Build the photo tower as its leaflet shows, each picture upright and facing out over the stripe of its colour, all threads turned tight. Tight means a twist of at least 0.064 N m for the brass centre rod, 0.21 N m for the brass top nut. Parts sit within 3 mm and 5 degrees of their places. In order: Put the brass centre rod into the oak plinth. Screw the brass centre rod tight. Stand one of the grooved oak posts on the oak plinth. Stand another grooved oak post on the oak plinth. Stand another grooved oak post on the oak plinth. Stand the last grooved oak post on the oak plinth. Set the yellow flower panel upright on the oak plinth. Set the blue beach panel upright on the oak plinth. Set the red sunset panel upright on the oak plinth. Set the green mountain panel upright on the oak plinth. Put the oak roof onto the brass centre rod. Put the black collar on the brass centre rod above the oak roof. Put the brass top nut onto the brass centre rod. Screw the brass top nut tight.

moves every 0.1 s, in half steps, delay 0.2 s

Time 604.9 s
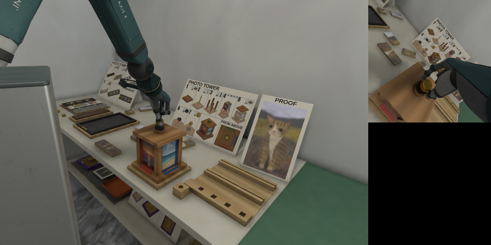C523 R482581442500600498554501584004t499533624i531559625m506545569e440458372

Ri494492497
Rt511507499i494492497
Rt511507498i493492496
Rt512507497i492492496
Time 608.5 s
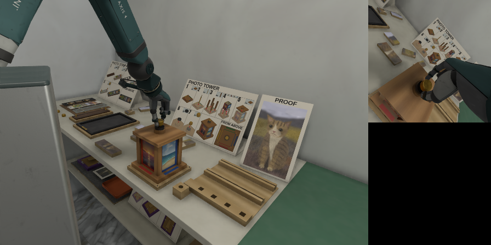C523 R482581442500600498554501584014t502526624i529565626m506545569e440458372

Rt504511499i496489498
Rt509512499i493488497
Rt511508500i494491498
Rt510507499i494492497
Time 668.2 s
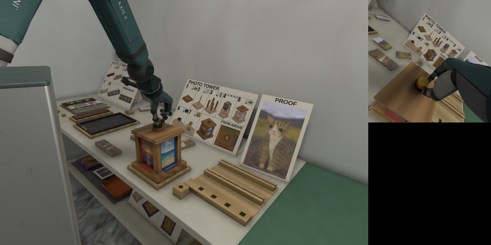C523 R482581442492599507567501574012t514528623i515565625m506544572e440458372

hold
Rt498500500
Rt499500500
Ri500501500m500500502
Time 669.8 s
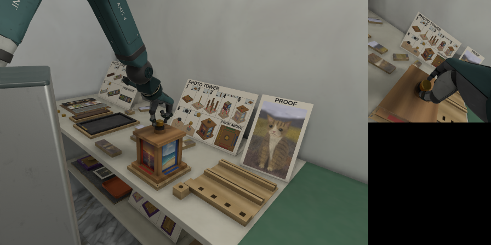C523 R483581442489599512574500568021t515522624i515572625m506544574e440458371

Rt500503500i500494500
Rt500499500i500499500
Rt500503500i501495499
Rt500507499i501492498m500500497
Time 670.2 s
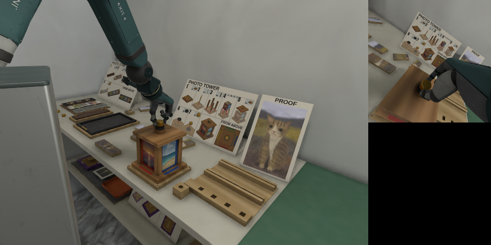C523 R483581442489599512573500568016t515525624i515566626m506543574e440458371

Rt500509498i501491497
Rt501510498i501489497m500500497
Rt501510498m500500497
Rm500500497
Rt501507499i501493499m500500497
Rt501505499i501495499m500500497
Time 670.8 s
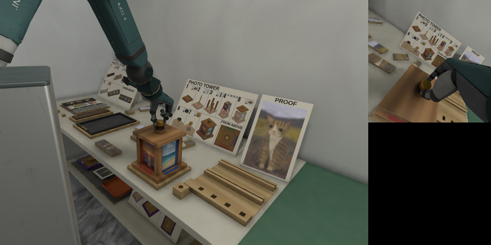C523 R483581442489599512573500568014t515526624i515566625m506544569e440458371

Rm500500497
hold
Rm500501500
hold
hold
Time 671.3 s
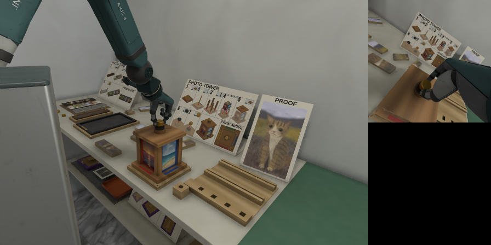C523 R483581442489599512573500568015t515526624i515566626m507545566e440458371

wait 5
Ri501495499m500500501
Rt500496500i500504500m500500502
Rt498495500i502505500m500500503
Rt492497500i507503500m500500503
Rt486502500i513498500m500500503
Rt484507500i516493500
Rt489509500i511492500m500500502
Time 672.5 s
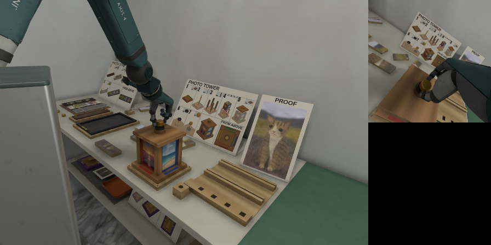C523 R483581442489599512573500568021t510522624i520570626m507544570e440458371

Rt498510500i503491499
Rt506512500i495489498
Rt509512499i492488497m500500501
Rt510506500i494491498
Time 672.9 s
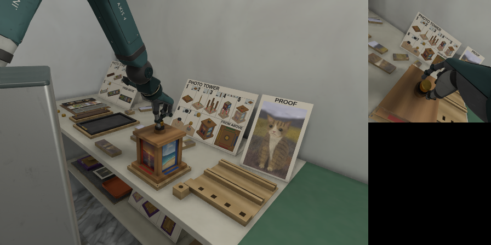C523 R483581442489599512573500568006t498532625i532561625m507544572e440458371

R500500500
Rt511505499i494492497
Rt512505499i493493497
Rt513506498i492493496m500500501
Rt514506498i492493496
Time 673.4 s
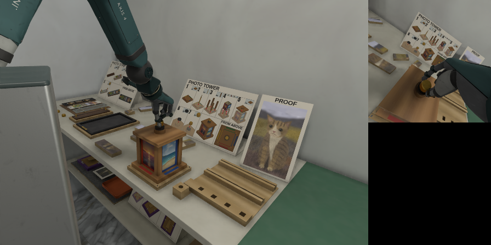C523 R483581442489599512573500568006t501532624i527561626m506544573e440458372

Rt515506498i493492497
Rt515507498i494491497
hold
Rt507493501i497504500
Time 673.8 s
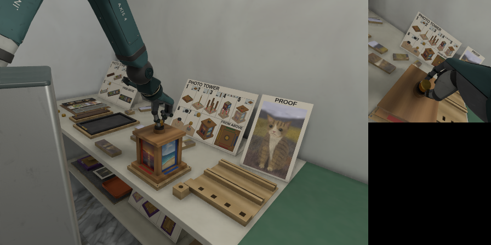C523 R483581442489599512573499568008t504531623i519564625m506544573e440458372

Rt503489501i499509501
Rt502489501i500510501
Rt497495500i505504500
Rt489501500i511499500
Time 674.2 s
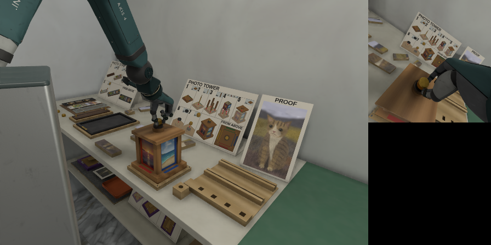C523 R483581442489599512573500568017t514524624i515568625m507544574e440458371

Rt484506500i515494500
Rt485509500i513492500
Rt494509500i506492499
Rt503511500i498490499
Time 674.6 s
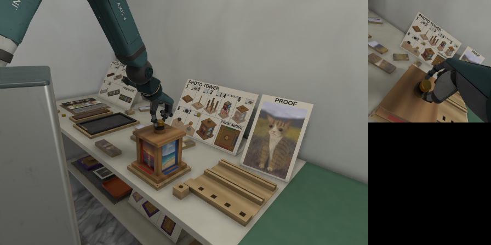C523 R482581442489599512573500568016t502525624i529567626m507544574e440458372

Rt509512499i493488497
Rt511508500
hold
Rt510505500i494492498
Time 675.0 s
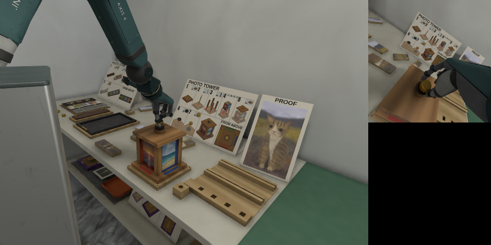C523 R483581442489599512573500568003t500534624i530560625m507544574e440458371

Rt511505499i493493497
Rt512505499i492493497
Rt513505498i492492496
Rt514506498i493492497
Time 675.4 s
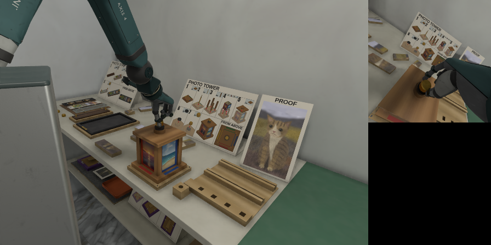C523 R483581442489599512573500568005t502533624i526562626m507544574e440458372

Rt515506498i494492497
Ri496491497
Rt511494501i496503500
Rt505490502i498508501
